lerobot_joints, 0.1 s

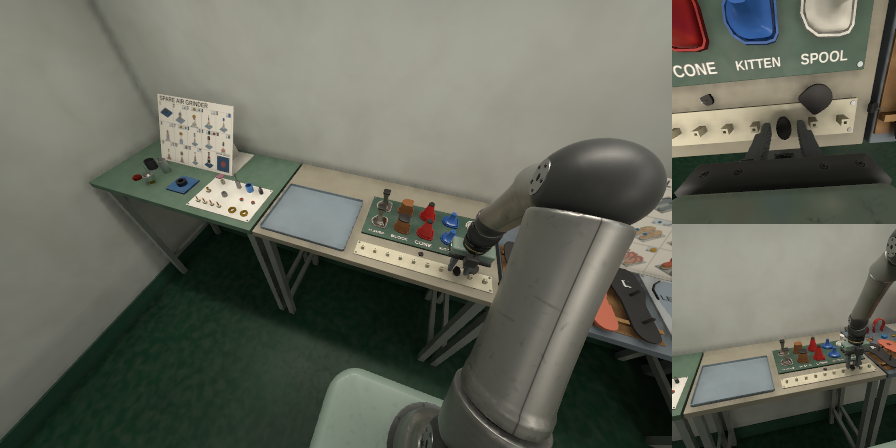R joints 3 35 -5 111 6 34 -11, 515 -59 36, 0 0 -100, -1 -100 0, 36. Torso joints 540. Base. Camera 7 176 707, 63 22 -75, 33 -94 0
{"j1.pos": 2.9, "j2.pos": 35.1, "j3.pos": -5.3, "j4.pos": 111.3, "j5.pos": 5.5, "j6.pos": 34.1, "j7.pos": -11.2, "grip.pos": 33, "t1.pos": 539.6, "forward.pos": 0.0, "left.pos": 0.0, "turn_left.pos": 0.0}

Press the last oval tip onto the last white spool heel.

{"j1.pos": 2.7, "j2.pos": 34.9, "j3.pos": -5.3, "j4.pos": 111.8, "j5.pos": 5.2, "j6.pos": 33.2, "j7.pos": -11.4, "grip.pos": 0, "t1.pos": 539.6, "forward.pos": 0.0, "left.pos": -0.2, "turn_left.pos": 0.0}
